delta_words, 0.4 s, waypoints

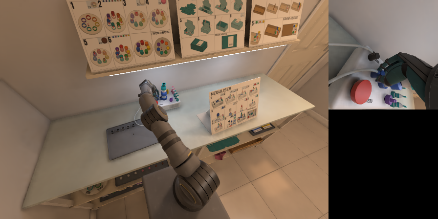R -55 635 691, 33 94 -1, 4 0 100, 8, tips 10 28 104, 20 49 105, 3 48 104. Base. Head -19 49. Camera 735, 0 75 66, 100 0 0

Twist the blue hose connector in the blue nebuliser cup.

R down 1 cw 3 close 8t511528486i496484492m501488494 B500500500
